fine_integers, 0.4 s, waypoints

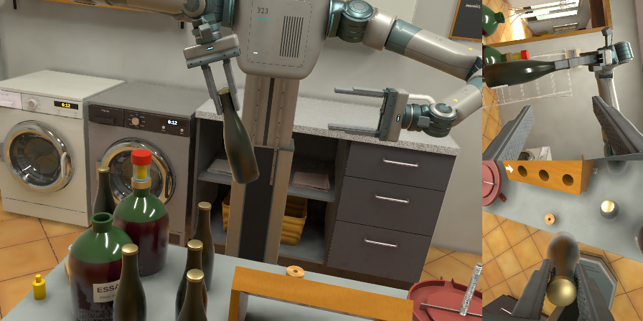R 523 -105 464, -1 34 -94, 0 -94 -34, 34. L 477 167 480, 0 -100 0, 0 0 100, 85. Base. Camera 1573 -9 744, -93 -4 -37, -8 99 9
52311,-10511,46435,-27923,-2,75,3364,47749,16720,48013,15720,13,2,8476,0,0,0

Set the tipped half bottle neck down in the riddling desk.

51247,-9966,47290,-24195,-17,0,37,47680,16727,48051,15714,8,9,8476,-1,2,0
